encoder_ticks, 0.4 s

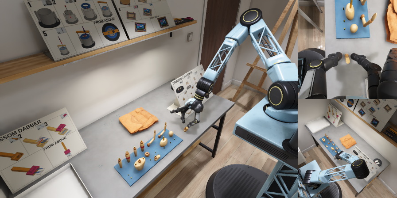R joints 39 58 59 140 78 -19 -78, 475 219 83, 6 47 -88, 100 -3 5, 24, tips 0 -27 175, 30 122 159, 0 20 177, -30 123 158. Torso joints 519. Base. Camera -63 919 880, 66 -49 -57, -63 -78 -6
2496,2711,2717,3636,2940,1834,1165,24,0,-27,175,30,122,159,0,20,177,-30,123,158,519,0,0,2048

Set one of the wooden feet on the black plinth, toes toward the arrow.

2498,2761,2707,3627,2878,1804,1193,27,0,-26,175,30,125,156,0,24,178,-30,125,157,520,0,0,2048
